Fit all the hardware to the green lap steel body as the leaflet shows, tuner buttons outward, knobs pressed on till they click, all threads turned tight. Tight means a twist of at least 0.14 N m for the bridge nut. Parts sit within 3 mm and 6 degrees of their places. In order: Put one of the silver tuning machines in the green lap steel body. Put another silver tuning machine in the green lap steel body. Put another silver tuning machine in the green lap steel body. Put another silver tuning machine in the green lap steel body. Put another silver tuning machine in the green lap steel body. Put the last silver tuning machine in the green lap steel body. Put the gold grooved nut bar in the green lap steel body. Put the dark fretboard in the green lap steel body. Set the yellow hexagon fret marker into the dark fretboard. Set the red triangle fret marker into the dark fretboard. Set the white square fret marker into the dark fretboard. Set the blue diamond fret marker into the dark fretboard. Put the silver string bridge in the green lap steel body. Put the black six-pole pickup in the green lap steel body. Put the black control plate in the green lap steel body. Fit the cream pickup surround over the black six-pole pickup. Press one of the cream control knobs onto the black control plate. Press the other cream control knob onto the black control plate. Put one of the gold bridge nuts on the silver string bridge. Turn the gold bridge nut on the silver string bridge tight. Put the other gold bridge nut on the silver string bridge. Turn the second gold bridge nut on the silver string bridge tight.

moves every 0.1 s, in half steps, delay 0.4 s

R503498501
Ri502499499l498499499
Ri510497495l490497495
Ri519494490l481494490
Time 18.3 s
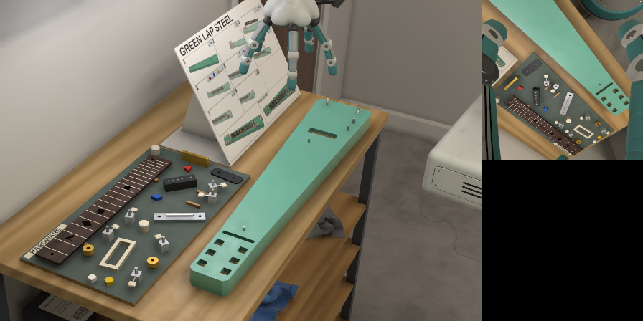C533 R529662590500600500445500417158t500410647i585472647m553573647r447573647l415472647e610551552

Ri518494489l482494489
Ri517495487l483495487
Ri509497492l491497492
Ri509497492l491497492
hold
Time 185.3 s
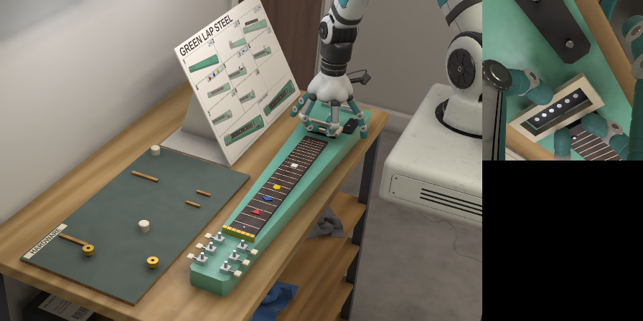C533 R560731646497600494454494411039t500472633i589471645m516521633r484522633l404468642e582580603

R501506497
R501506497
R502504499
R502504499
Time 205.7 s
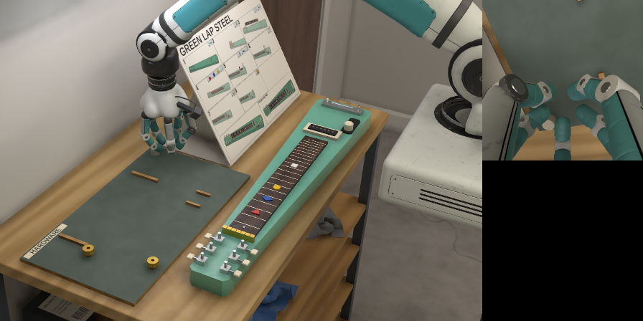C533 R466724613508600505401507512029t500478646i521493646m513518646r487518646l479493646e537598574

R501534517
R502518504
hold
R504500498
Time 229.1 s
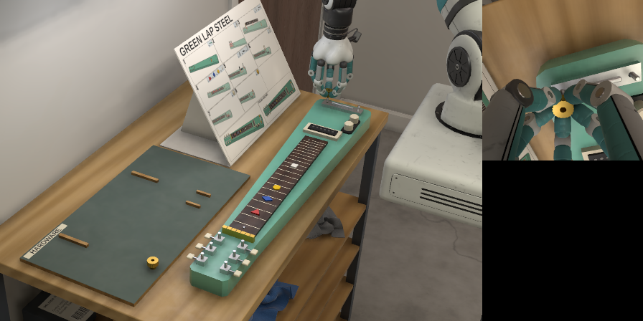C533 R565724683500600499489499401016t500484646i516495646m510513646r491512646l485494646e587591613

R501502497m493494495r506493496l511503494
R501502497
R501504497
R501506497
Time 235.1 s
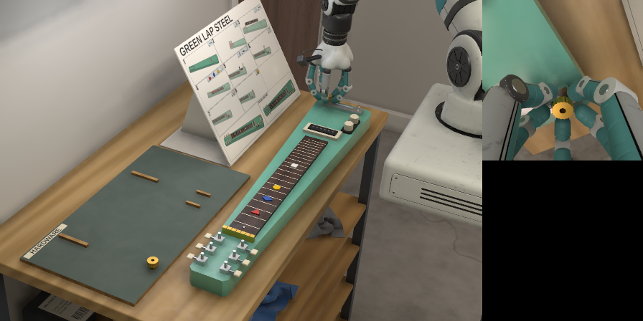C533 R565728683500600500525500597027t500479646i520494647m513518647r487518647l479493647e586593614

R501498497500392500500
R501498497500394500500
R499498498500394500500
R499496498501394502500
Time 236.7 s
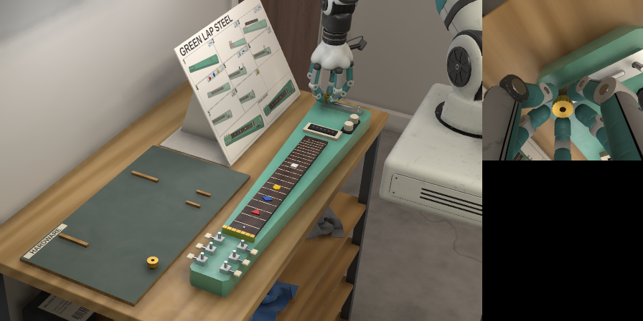C533 R565728683500600500476500403027t500479646i520494647m513518647r487518647l479493647e586593614

R502498499501506502500i498500500m499498500r501499500l501500500
R502496499501512502500t500504501i495501500m497495500r503496500l505501500
R501496497500520500500i495502500
R501498497500532500500t500505500i494502500m496495500r503495500l505502500
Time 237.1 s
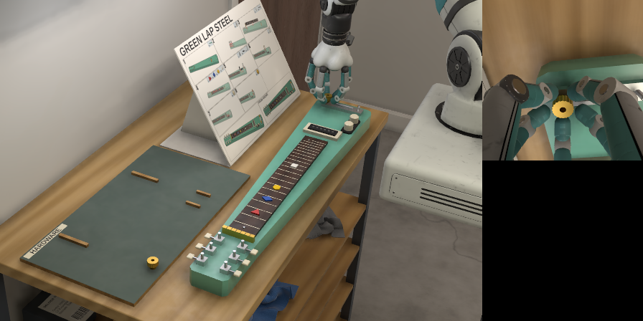C533 R565728683500600500507500400027t500479646i520494647m513518647r487518647l479493647e586593614

R501498497500562500500t500506500i499501500m496495500r504495500l505502500
R501498497500590500500t500502500i497501499m498498499r501498499l501500500
R499498498500604500500t500504497i492503495m495494495r504494495l507501496
R501500497500606500500t500507495i488505493m492490492r506491493l511502493
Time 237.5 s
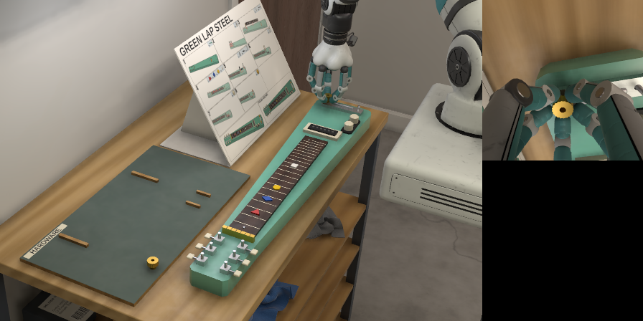C533 R565728683500600500495500400020t500482647i517494647m511514647r489515647l483494647e587593614

R501498497500606500500t500508495i487505492m491490492r507490493l512503493
R501496497500608500500i488505493
R500496500500608500500r507491494
R500496500500606500500i488504494m492491494l511502494
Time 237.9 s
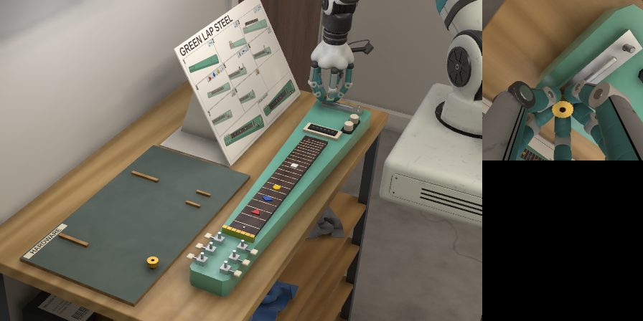C533 R565728683500600500435500424017t500484647i516494647m510513647r490513647l484495647e587593614

R501496497500606500500
R501496497500608500500
R501496497500608500500
R501496497500606500500
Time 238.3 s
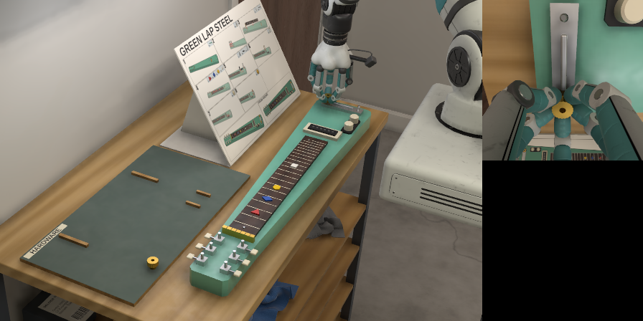C533 R565728683500600500400500492016t500484646i516495647m510512647r491513646l484495646e587593614

R501496497500606500500
R502496499500606500500
R501496497500608500500
R501496497500608500500
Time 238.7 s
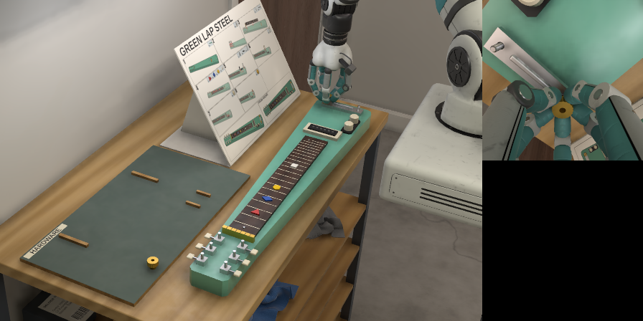C533 R565728683500600500424500565016t500484646i515495647m510512647r490513646l484495646e587593614

R501496497500606500500m491491493l512501494
R501496497500606500500
R501496497500608500500
R501496497502608499500
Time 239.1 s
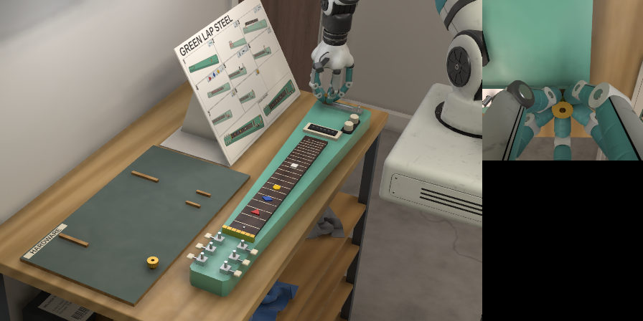C533 R565728683500600500493500600016t500484646i515495647m510512647r491513646l484495646e587593614

R501496497502606499500
R501496497500606500500
R501498497501608502500
R501498497500608500500
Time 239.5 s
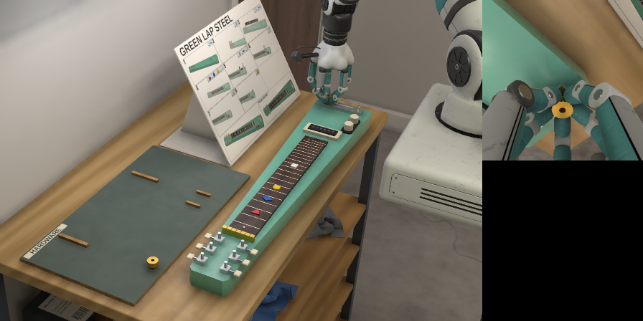C533 R565728683500600500566500575016t500484646i516495647m510512647r490513646l484495647e587593614

R501496497500606500500
R499496498500606500500
R501496497500606500500
R501496497500606500500
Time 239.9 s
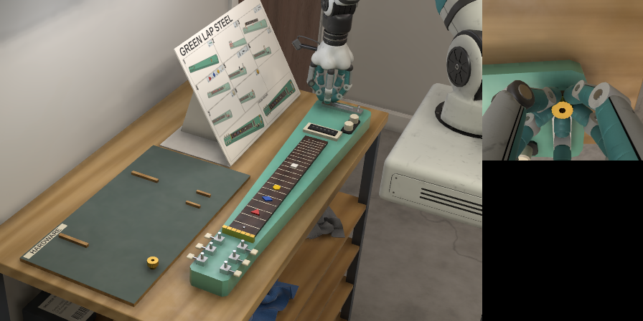C533 R565728683500600500600500506016t500484646i515495647m510512647r490513646l484495647e587593614

R499498498500588500500m491492494r507492495
R499496498500546500500
hold
hold
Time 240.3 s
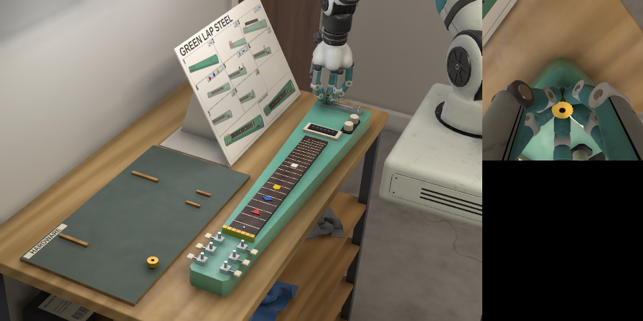C533 R565728683500600500575500434016t500484646i515495647m510512647r490513646l484495647e587593614

R501496497502496499500t500506497i490502495m493493495r506493496l510502495
R501496497503490501500t500502499i496501498m497497498r502497498l504501498
R501496497501480502500t500499500i501500500m501500500r500501500l499500500
R501496497500468500500
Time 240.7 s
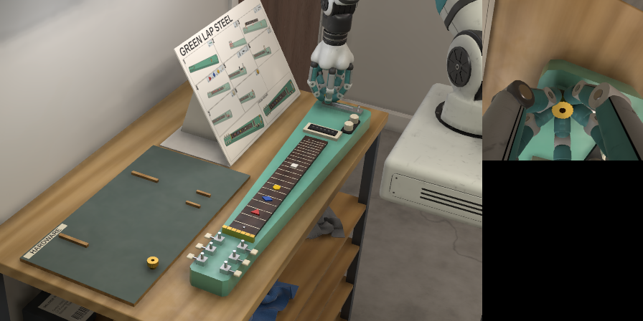C533 R565728683500600500552500414016t500484646i515495647m509513647r490513647l484495647e586593614

R499498498500438500500t500499500m501500500r500501500
R499498498500410500500i501499500m501501500l499500500
R501498497500396500500t500497499i502499499m501502499r499502499l497499499
R501498497500394500500t500496500i504498500m503503499r498504499l496499500
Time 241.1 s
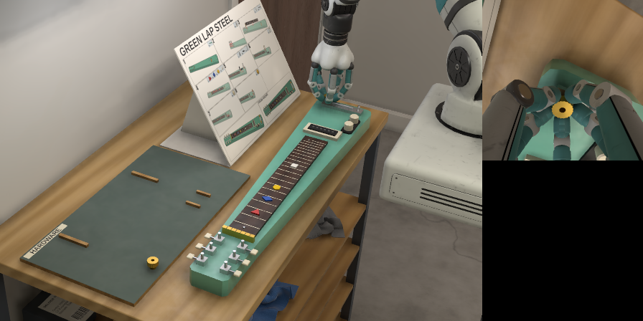C533 R565728683500600500561501421019t500483647i517495648m510514647r489514647l483494647e587593614

R501498497500394500500t500497500i503499500m502502499r498503500l497499500
R501496497500394500500i503499500m502502500r499502500
R501496497500392500500i501500500
R501498497500392500500
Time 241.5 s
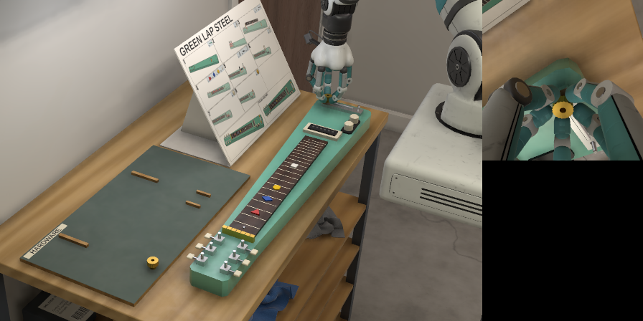C533 R565728683500600500597500474023t500481646i518494647m511516647r488515647l482494646e586593614

R501498497500394500500
R501498497501394502500
R501498497501394502500
R502498499502394499500m499500500
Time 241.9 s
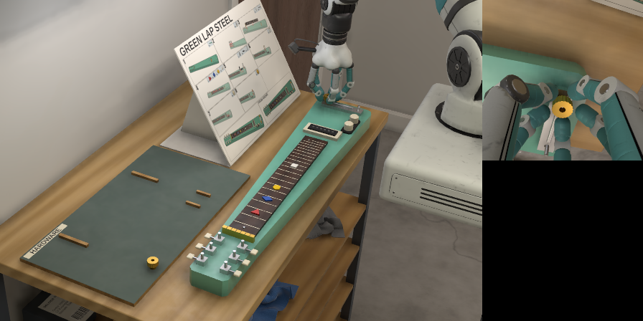C533 R565728683500600500586500551028t500479646i521493647m513518647r487518647l479493647e586593614

R501498497502394499500
R501498497500394500500
R501496497500394500500
R501496497500392500500
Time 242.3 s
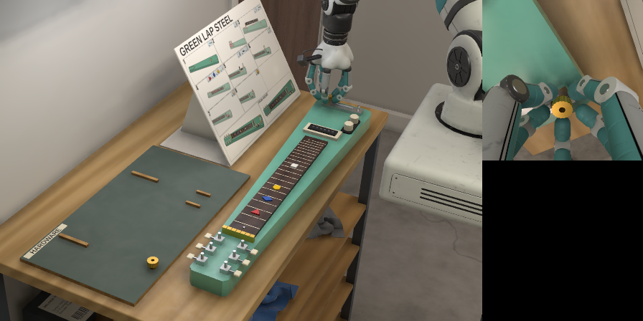C533 R565728683499600500526500597028t500479646i521493647m513518647r487518647l479493647e587593614

R501498497500392500500
R501498497502394499500
R501498497502394499500
R501498497500394500500
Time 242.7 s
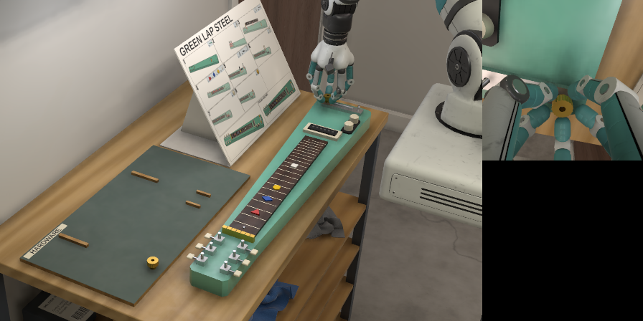C533 R565728683500600500450500586028t500479646i521493647m513518647r487518647l479493647e587593614

R501498497500394500500
R501498497500394500500
R501498497502392499500
R499498498502392499500
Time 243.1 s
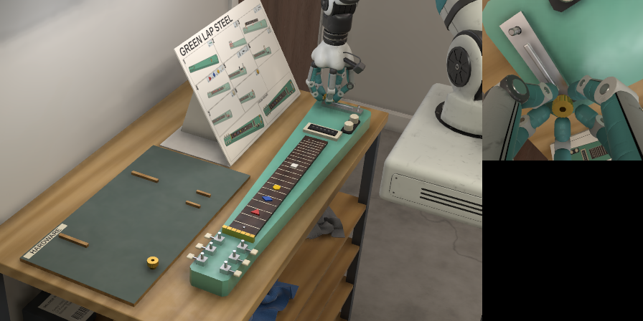C533 R565728683500600500406500534028t500479646i521493647m512518647r487518647l479493647e587593614

R499496498500394500500
R501496497500394500500
R503498497500394500500
R501498497500394500500
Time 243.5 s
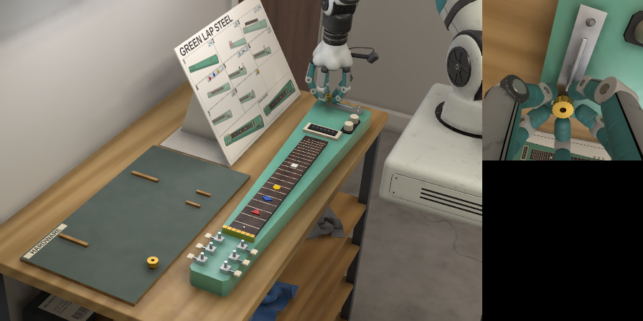C533 R565728683500600500414500449028t500479646i521493647m512518647r487518647l479493647e587593614

R501498497500414500500
R501498497500454500500
hold
hold
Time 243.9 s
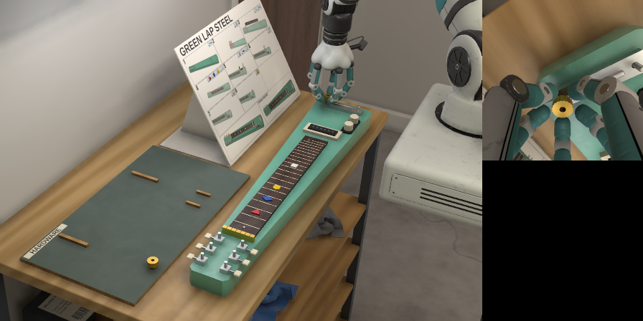C533 R565728683500600500476500403028t500479646i521493647m512518647r487518647l479493647e586593614

R501498497503506501500t500501500i497501499m499498500r501499500l501500500
R501498497503510501500t500505500i494502499m497496500r503496500l505501500
R501496497500520500500m497495500
R500496500500534500500t500505500i495501500m497495500r503496500l505502500
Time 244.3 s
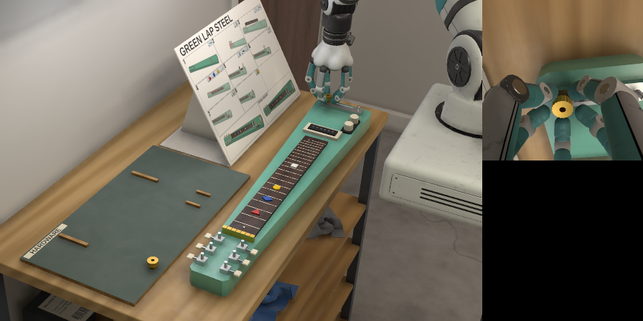C533 R565728683500600500506500400028t500479646i521493647m512518647r487518647l479493647e586593614

R499498498500562500500t500501500i499500500m497495500r503496500l505502500
R501498497500590500500t500501499i498501499m498498498r501498499l502501499
R501498497500604500500t500504497i493503496m495494495r504495496l506501496
R501498497500606500500t500508496i489505494m492491493r506492494l511502494
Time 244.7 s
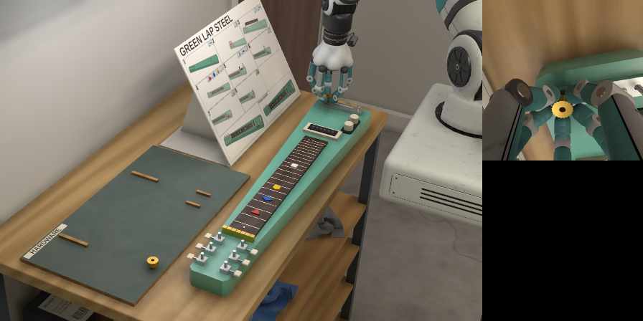C533 R565728683500600500494500400020t500483647i517495647m510514647r489515647l483494647e587593614

R501496497501606502500i489505494r506491494l511502494
R501496497501606502500
R499496498500608500500m492492494r506492495
R499496498500608500500l511501494
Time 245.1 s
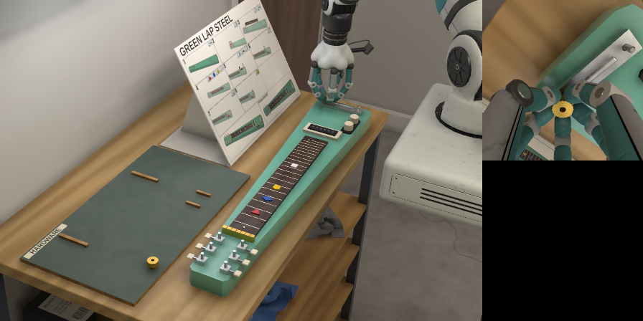C533 R565728683500600500435500424017t500484646i516494647m510513647r490514647l484495647e586593614

R499496498500606500500i490505494
R500496500501606502500
R502496499501608502500
R502496499500608500500
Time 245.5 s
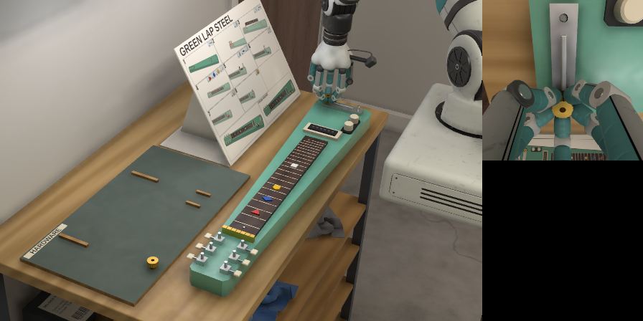C533 R565728683500600500400500493016t500484646i515494646m510513647r490513646l484495646e586593614

R500496500500606500500
R499496498501606502500
R501496497501608502500
R502496499500608500500
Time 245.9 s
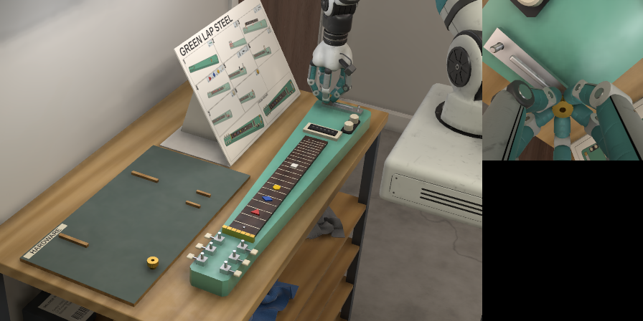C533 R565728683500600501425500566016t500484646i516495646m510513646r490513646l485495646e587593614

R502496499500606500500r507493495l511501494
R501496497501606502500
R501496497501606502500
R502496499500608500500
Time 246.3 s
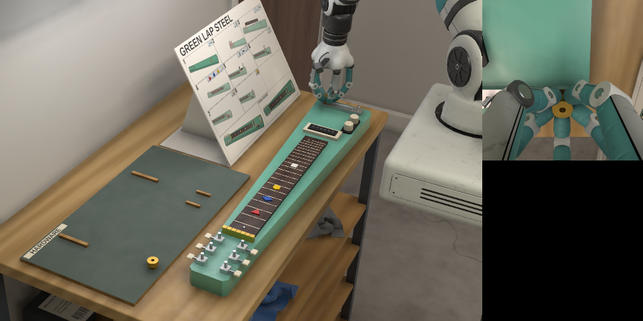C533 R565728683500600500494500600016t500484646i515495646m509513646r490513646l484495646e586593614

R501496497500608500500
R501496497500606500500
R501496497501606502500
R501496497500606500500
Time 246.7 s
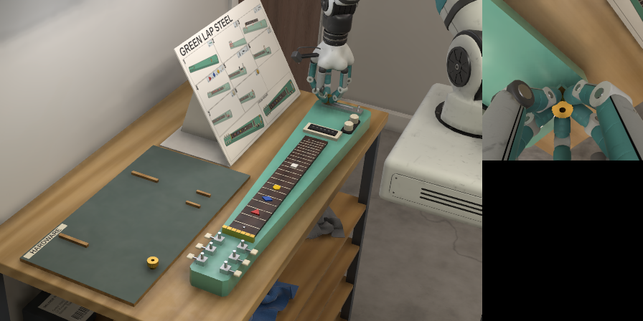C533 R565728683500600500566500575016t500484646i515495646m509513646r490513646l484495646e587593614

R501496497500608500500
R501496497500608500500
R501496497500606500500
R501496497500606500500i490505494r508494495l511500495
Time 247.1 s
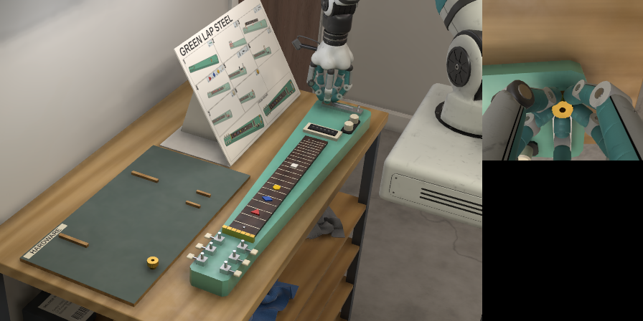C533 R565728683499600500600501506016t500484646i515495646m509513646r490513646l484495646e587593614

R501496497500588500500
R501496497500546500500
Rt500505497i491505495m493494495r507495496l510500495
Rt500504498i493504496m494495496r506496497l508500496
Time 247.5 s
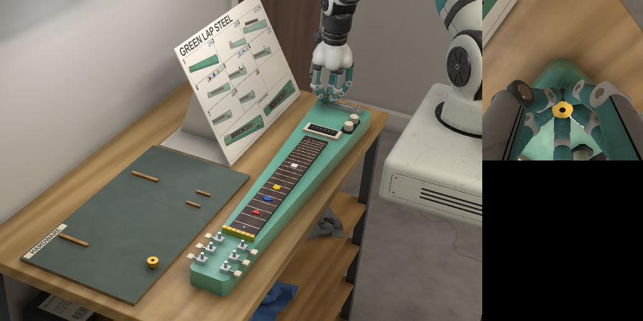C533 R565728683500600500574500433016t500484646i515495646m509513646r490513646l484495646e587593614

hold
hold
hold
hold
hold
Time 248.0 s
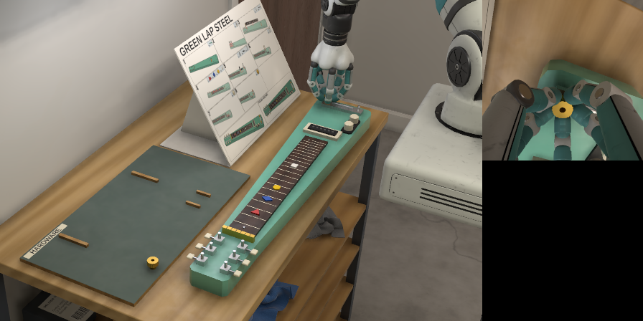C533 R565728683500600500551500414017t500484646i516495646m509513647r490514647l484494646e587593614

R501496497502496499500t500502499i496502498m497497498r503497498l505500498
R501494497502490499500t500501500i499500500m499500500r501500500l501500500
R501494497500480500500t500499500i501500500m500501500r500501500l499500500
R501496497500468500500r500501500
R501496497500438500500t500499499i501500499m501500499l499500499
R501496497500410500500t500499500m501501500r500501500
R501498497500398500500t500497500i503499500m503503500r498503500l497499500
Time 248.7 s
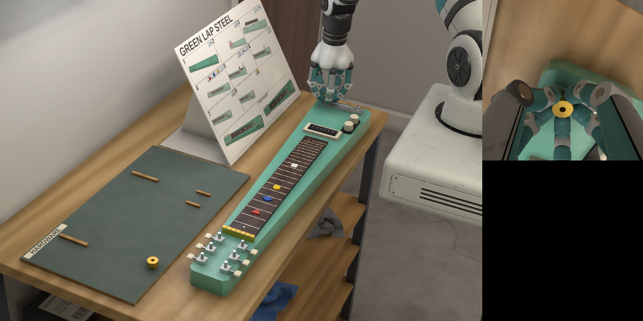C533 R565728683500600501554500416018t500483647i516495647m510514647r489514647l484494647e586593614

R501498497500394500500
R501498497500392500500
R501498497500394500500
R501498497500394500500t500499500l499500500
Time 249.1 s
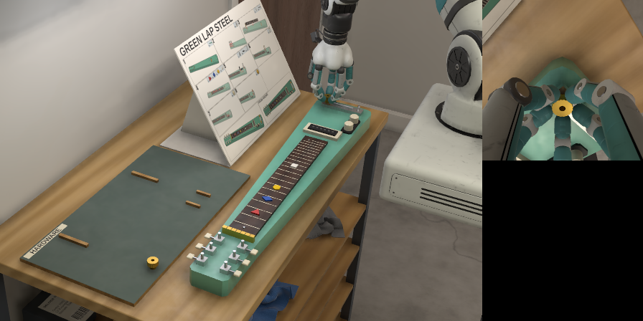C533 R565727683500600500589500455022t500482646i518495646m511515647r489515647l482494646e586593614

R501498497500394500500i501500500
R501498497500392500500
R501498497500392500500
R501496497500394500500
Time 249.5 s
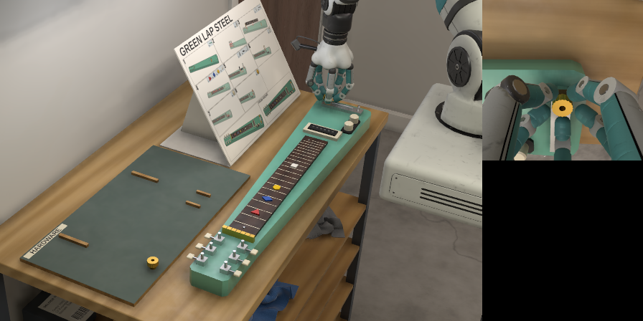C533 R565728683500600500595500531027t500479647i520494646m513518647r487518647l480493647e587593614

R501496497500394500500
R501498497502394499500
R501498497502394499500
R499498498500392500500
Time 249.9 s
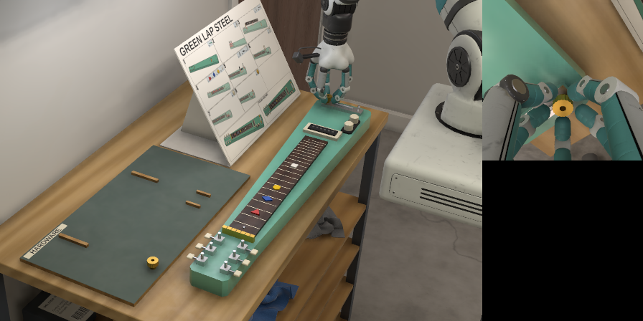C533 R565728683500600500544500590028t500478647i521494647m513518647r487518647l479493647e587593614

R500498500500392500500
R502498499500394500500
R501496497500394500500
R501498497500394500500
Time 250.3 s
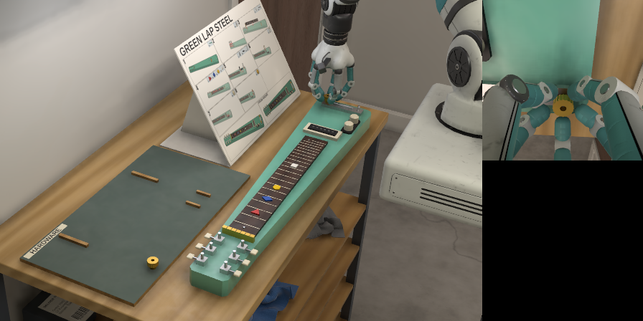C533 R565727683500600501468499595028t500478647i521494647m513518647r487518647l479493647e587592614

R501498497502394499500
R501498497502394499500
R501496497502392499500
R501498497500392500500
